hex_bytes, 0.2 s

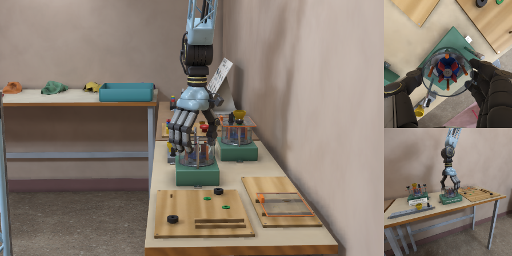R 15 378 1635, -1 100 -1, -73 -1 -68, 106, tips 0 -66 176, 30 56 178, 0 63 178, -30 55 178. Camera 484, 0 20 98, 100 0 0

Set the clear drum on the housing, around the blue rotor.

8008008008008008004728007237F480087C80180086D7FA80087E801
